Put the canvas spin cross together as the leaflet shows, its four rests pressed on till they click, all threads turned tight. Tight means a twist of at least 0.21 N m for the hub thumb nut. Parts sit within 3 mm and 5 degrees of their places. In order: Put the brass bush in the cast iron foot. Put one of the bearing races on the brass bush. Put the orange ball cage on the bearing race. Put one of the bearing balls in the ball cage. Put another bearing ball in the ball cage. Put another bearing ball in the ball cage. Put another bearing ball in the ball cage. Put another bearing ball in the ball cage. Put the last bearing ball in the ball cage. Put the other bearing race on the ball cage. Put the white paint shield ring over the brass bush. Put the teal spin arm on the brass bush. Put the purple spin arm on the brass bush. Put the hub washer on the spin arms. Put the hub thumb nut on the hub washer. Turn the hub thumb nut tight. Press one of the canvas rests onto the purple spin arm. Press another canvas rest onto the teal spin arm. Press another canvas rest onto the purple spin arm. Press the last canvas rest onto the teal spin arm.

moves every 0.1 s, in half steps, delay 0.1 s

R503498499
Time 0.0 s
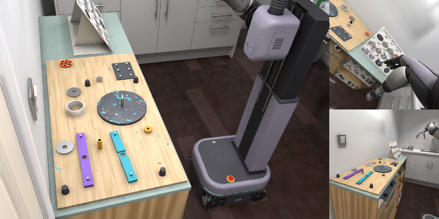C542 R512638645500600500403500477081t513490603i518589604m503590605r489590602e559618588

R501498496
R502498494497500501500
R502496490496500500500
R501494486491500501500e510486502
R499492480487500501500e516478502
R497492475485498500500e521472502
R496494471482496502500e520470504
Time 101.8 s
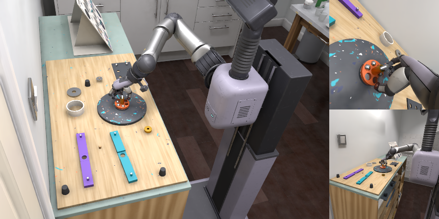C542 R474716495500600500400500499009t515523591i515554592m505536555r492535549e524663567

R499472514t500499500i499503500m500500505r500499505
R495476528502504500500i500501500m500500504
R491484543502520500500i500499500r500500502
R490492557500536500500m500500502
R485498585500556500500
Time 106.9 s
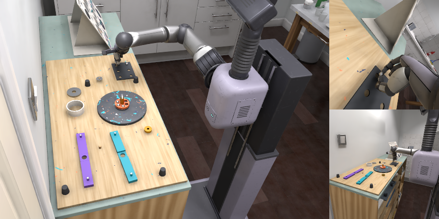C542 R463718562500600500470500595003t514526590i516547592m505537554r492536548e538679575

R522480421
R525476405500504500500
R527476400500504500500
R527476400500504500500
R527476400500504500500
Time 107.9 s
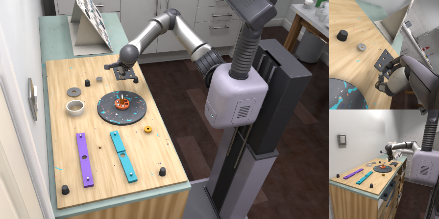C542 R473709523500600501475499597003t514526590i516547592m505537554r492536548e521657564

R529480400500506500500e469404410
R527484400500506500500e473410401
R527490400500506500500e479416392
R526502401e481432392
R525514407498504500500
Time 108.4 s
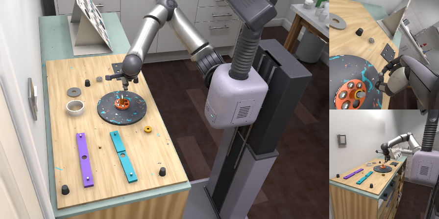C542 R478705502500600501479499598003t514526590i516547592m505537554r492536548e514636544

R520532427
R515546448
R509546471
R505538487
R503522497
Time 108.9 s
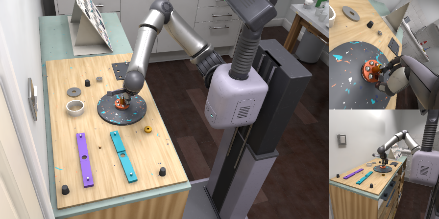C542 R482713490500600500480500598003t515526590i516547592m505537554r492536548e509632527

R502512499t501503499i501496498
Rt500501500i500499500
R500502498t500499500i500501500
Rt500498500i500502500
Rt500496500i500504500
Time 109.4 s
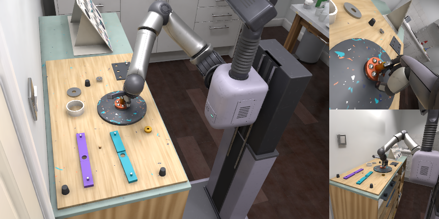C542 R482716490500600500480500598004t515526591i516547592m505537554r492536548e508633526

Ri499507500m500500502r500499502
Rt500499500
hold
Rt500501500m500499503r500500503
R502494499t500499500i500502500m500499504r500499504
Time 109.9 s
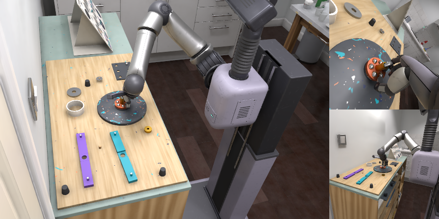C542 R482716490500600500480500598010t515523591i515555592m505537556r492535550e508633526

R502478500m500500505e506496510
R502462507r500500503e514492520
R500452525e523490539
R497452545500504500500m500500501r500500501e530490553
R497464561500512500500e529498559
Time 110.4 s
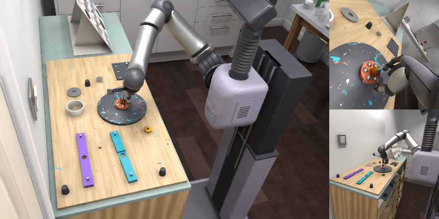C542 R481710492500600500480500598012t515522591i515556592m505537562r492534555e510632529

R495478577502524500500e526508562
R491492601502540500500e531514567
R488502623502554500500e537510567
R488512639500560500500
R491520646500560500500
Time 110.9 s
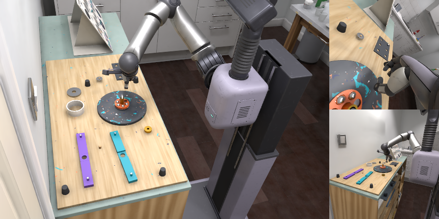C542 R479707512500600500505500600012t515522591i515556592m505537562r492534555e517633543

R490526650502558500500e538544578
R490528650502554500500e537532559
R488530649502554499500e530504528
R489528646502552499500e518476494
R489524637502548500500e504466476
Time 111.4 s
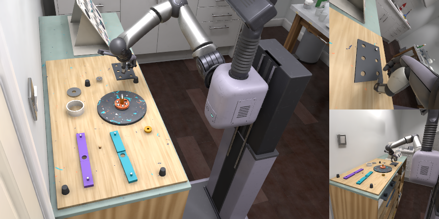C542 R477713544501600499545500589012t515522591i515556592m505537562r492534555e525639557

R491518621503542503500e493472469
R492512591503530503500e488484474
R494506558502520500500e486492480
R497502530502510500500e489494485
R499500514502506500500e493494488
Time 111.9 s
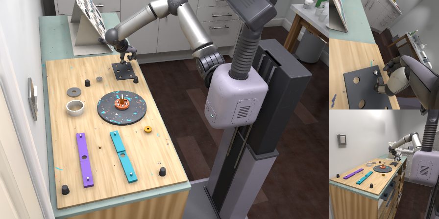C542 R475716565500600500566500575012t515522591i515556592m505537562r492534555e524634552

Re496496493
hold
hold
R500510498
R500520498
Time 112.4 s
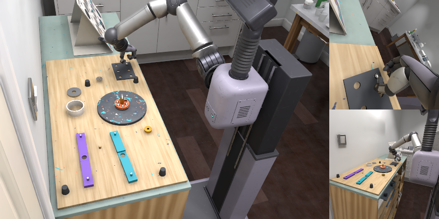C542 R475717566500600501567499574012t515522591i515556592m505537562r492534555e523633551

R500528498
R500528498t500504500i500495500
R500520498t500505500
R500510498i500495500
Ri501495500
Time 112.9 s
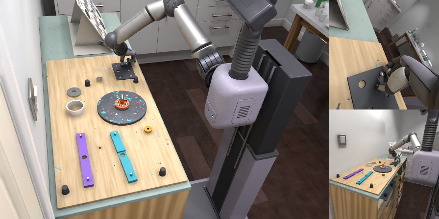C542 R475722566500600501567499574006t515526591i515552592m505537562r492534555e521635551

Rt500497500i501495500
Ri501495500
Rt500500499i500499499
Rt500504498i500498498m500500498r500500498
Rt500504499m500500497
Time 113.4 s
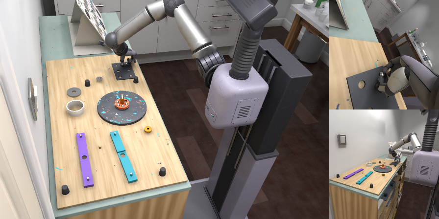C542 R475722566500600501567500574005t515525590i516548591m505537562r492534555e521635551

Ri500497499r500500497
Rm500500497
Rt500503499r500500498
Rm500500497r500500498
R500496498i501496499r500500498
R500488498
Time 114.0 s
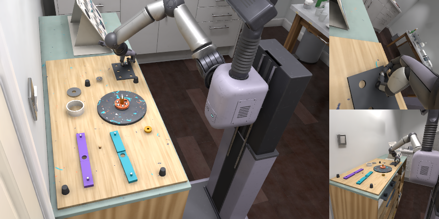C542 R475722566500600501567499574003t514527590i515548591m505537557r492534551e521635551

R500482498m500500498r500501498
R500476498
R502480499
R502484499
R500490498
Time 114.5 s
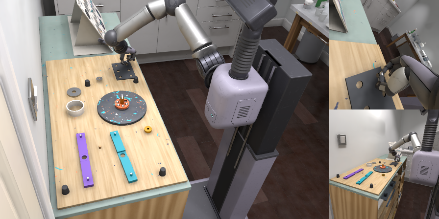C542 R475719566500600501567499574003t514526590i516548591m505537554r492535549e522634550

hold
hold
hold
R502496484500492500500
R504494466500480500500e502476476
R507490438500462500500
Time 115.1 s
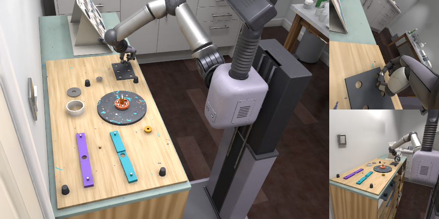C542 R475718566500600500567499575003t514526590i516548591m505537554r492535549e522633550

R509486416500448500500
R510484402500440500500e518460467
R509484397500436500500e519466472
R509486395498434500500e517470473
R509484395498434500500e515472473
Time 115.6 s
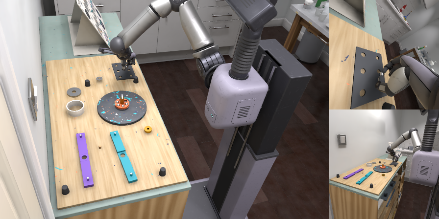C542 R476715549500600501536499593003t514526590i516548591m505537554r492535549e525625542

R509484395500436500500e513474472
R509484395500436500500e513478474
R509486397500436500500e511482474
R509486397498434500500e508488485
R509484395498434500500e503492488
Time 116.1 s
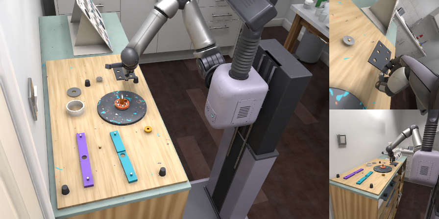C542 R478712527500600501489499599003t514526590i516548591m505537554r492535549e527620536

R509484395498434500500e501492486
R509486397500432500500e500492482
R508488401500430500500e500492482
R508494418500438500500e500496490
R505498437500450500500
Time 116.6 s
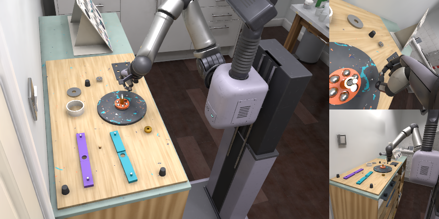C542 R479710506500600501442499582003t514526590i516548591m505537554r492535549e528617532

R506508452498470500500
R504518460
R503524472
R502526484
R501520494
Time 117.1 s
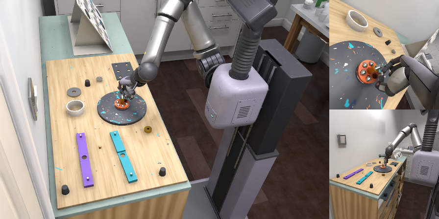C542 R480712495500600500425500567003t514526590i516548591m505537554r492535549e525618528

R500514498500500500500t501502500r500501500
Rt500501500i500499500r500501500
Rt500499500i500501500r500499500
Rt500498500i500502500r500499500
Rt500496500i499507500m500500502r500499502
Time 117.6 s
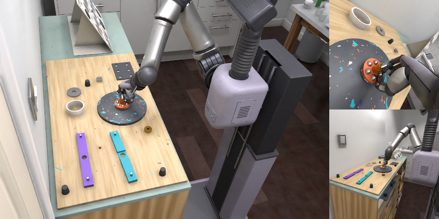C542 R480715494500600500425500567003t514526590i516548591m505537554r492535549e523618526

Rt500498500m500500505r500499504
Rm500500505r500499505
Rm500500505r500500504
Rr500500503
R502492499m500500502
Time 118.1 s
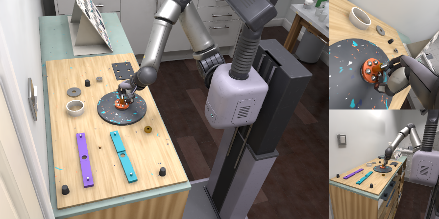C542 R480715494500600500426500567009t514524590i515554591m505537560r492534553e523618526

R502478499
R502454499m500500501
R500426498e543484533
R502418499e547486536
R502426499e535494535
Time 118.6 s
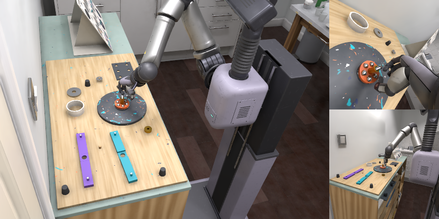C542 R480709494500600500425500567009t514524590i515555591m505536562r492534555e527616529

R500450498e518502527
R500474498e506504518
R500490498e500504508
hold
hold
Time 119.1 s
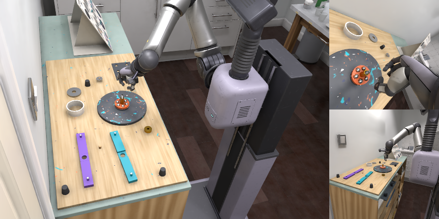C542 R480699495500600500426500567009t514524590i515555591m505536562r492534555e532616535

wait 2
Rt500498504i499504505m500500504
Rt500489511i500515512m499503518
Rt501478514i501527513m498521536
Rt500472510i503528507m499541537
Rt499476502i505516501m501549523
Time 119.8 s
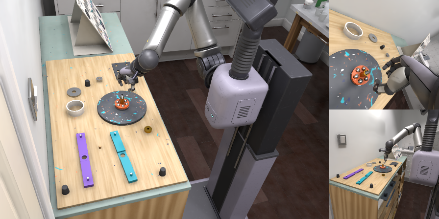C542 R480699495500600500426500567029t515513601i514570604m504540582r492534555e532616535

Rt498487499i505508499m502532507
Rt498495498i503503499m501517500
hold
hold
R492490500t500499500e496506507
